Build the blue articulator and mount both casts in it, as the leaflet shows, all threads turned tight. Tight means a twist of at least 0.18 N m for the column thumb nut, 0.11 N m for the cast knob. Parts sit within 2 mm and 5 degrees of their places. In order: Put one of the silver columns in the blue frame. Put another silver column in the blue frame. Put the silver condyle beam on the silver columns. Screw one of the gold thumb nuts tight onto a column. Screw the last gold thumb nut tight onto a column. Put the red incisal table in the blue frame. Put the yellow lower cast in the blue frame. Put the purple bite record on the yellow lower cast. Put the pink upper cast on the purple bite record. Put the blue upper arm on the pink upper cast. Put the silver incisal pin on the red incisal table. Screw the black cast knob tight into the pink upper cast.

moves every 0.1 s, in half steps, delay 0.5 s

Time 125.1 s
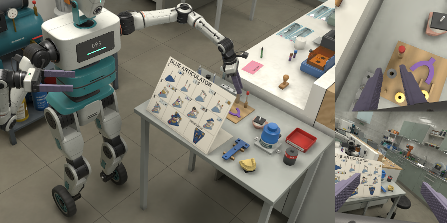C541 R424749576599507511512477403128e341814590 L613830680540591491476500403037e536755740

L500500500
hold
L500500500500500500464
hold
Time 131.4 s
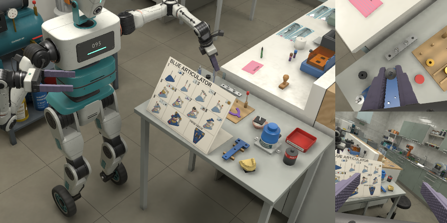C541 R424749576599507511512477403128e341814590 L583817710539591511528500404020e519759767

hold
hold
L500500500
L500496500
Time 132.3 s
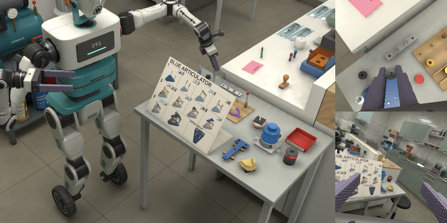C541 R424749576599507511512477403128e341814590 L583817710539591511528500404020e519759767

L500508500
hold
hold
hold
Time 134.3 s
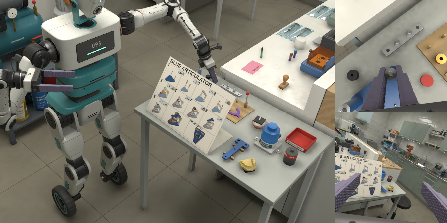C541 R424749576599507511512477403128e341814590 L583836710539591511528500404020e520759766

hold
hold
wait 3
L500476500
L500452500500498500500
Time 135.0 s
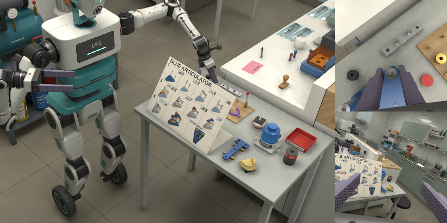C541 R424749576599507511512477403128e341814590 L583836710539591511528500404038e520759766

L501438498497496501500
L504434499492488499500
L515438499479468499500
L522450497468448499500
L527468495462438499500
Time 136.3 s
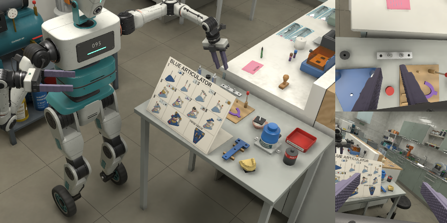C541 R424749576599507511512477403128e341814590 L592815708535594498580469450038e519759767

L527520495463434514500
L527534497464436517500
L527552497466440518500
L522570497474450514500
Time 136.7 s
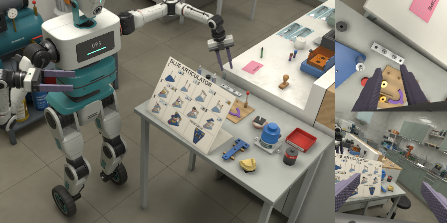C541 R424749576599507511512477403128e341814590 L597815708532594487595468503038e520758766

L516578497481466510500
L506568500490482505500
L502548501
L500524500
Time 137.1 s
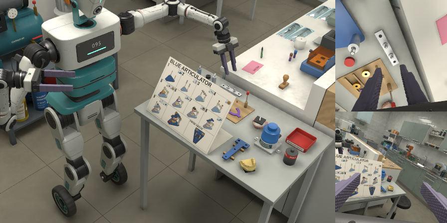C541 R424749576599507511512477403128e341814590 L603821707530593477583487555038e521758765

L500508500500500500500
hold
hold
L500512500
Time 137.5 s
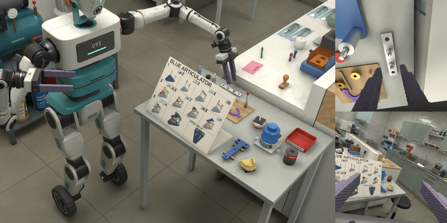C541 R424749576599507511512477403128e341814590 L606837706529592473569500573038e523759762

L500528500
L502536501
L502536501
L500530500
L502522501
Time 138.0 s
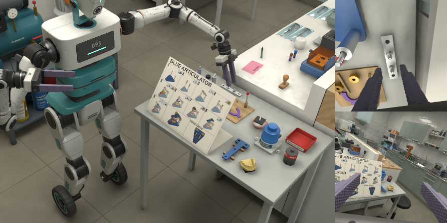C541 R424749576599507511512477403128e341814590 L606839706529592473568500573038e524759762

L500512500
L500504500
hold
L500500500
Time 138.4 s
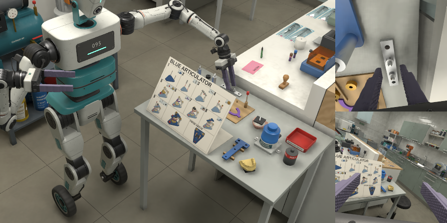C541 R424749576599507511512477403128e341814590 L606846706529592473569500573038e525760760

L500500500502500501462
hold
hold
hold
hold
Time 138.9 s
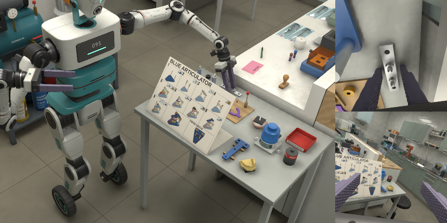C541 R424749576599507511512477403128e341814590 L607849706529592473569500573038e526760759

hold
hold
hold
L498474499
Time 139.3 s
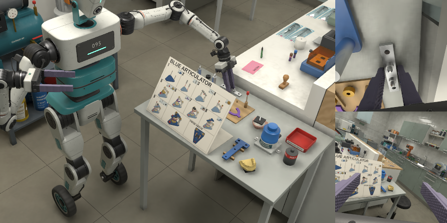C541 R424749576599507511512477403128e341814590 L607849706529592474569500573023e526760759

L496446501
L486422504
L473408510
L453408517
L434420523
L417438530e432504559
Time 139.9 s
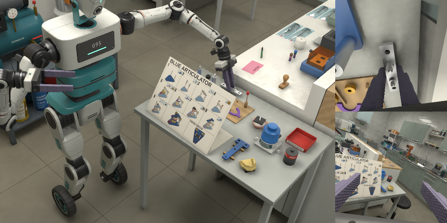C541 R424749576599507511512477403128e341814590 L606845706529592473569500573023e525760760

L406454532497500501500e425510556
L404472532e425512550
L413490530499502504500
L437512522
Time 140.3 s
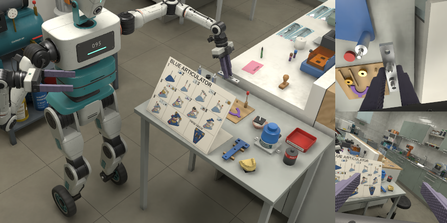C541 R424749576599507511512477403128e341814590 L599826709529592474568499573023e519758768

L464526511
L484520503
L495508502
hold
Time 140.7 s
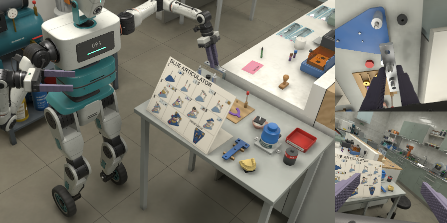C541 R424749576599507511512477403128e341814590 L579817716530592473568499573023e503760780

hold
L500508500
L502516501
L502520501501498498500
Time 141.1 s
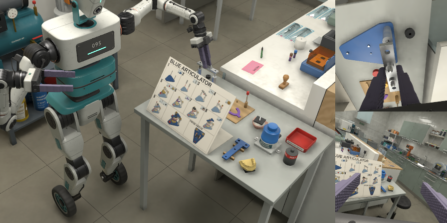C541 R424749576599507511512477403128e341814590 L572821718528592473569501573023e495760784

L500518500
L498516499500500500500
L500514500
L500510500
hold
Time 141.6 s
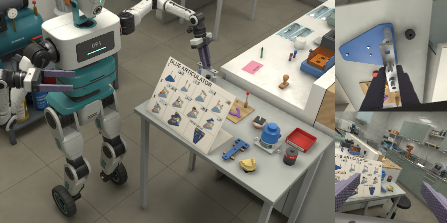C541 R424749576599507511512477403128e341814590 L572822719528592473569501573023e495760784

hold
hold
L500500500
L500494500
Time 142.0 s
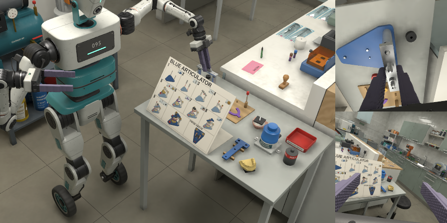C541 R424749576599507511512477403128e341814590 L572826719528592473568500573023e495760784

hold
L500496500
L502502501
L502506501
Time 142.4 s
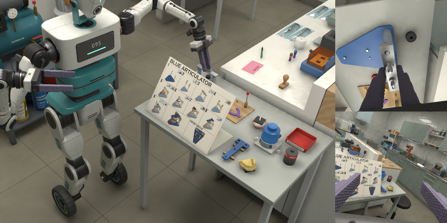C541 R424749576599507511512477403128e341814590 L572826719528592473568500573023e495760784

L500506500
L500504500
hold
L500502500
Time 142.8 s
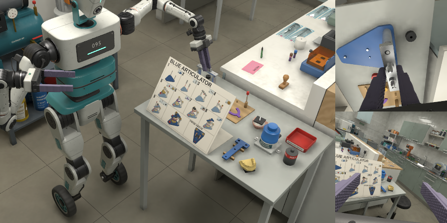C541 R424749576599507511512477403128e341814590 L572825719529592473568500573023e495760784

hold
hold
L500504500
L500510500
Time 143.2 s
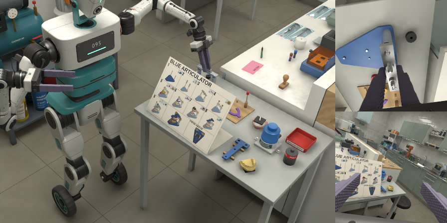C541 R424749576599507511512477403128e341814590 L573827719528592473568500573023e495759784

L500508500
hold
hold
L500504500501500503514
